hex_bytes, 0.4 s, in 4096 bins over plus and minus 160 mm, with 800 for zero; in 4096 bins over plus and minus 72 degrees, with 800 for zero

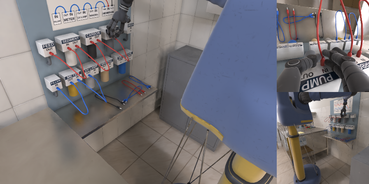R -153 425 1263, -37 92 -12, -65 -34 -67, 4, tips 0 -16 176, 15 6 178, -15 15 177. Base. Camera 1644, 3 57 82, 100 -4 0

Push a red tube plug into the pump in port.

7E880280C7FA8017FCFFF8008157F28007F17F38007EF7FA800800800
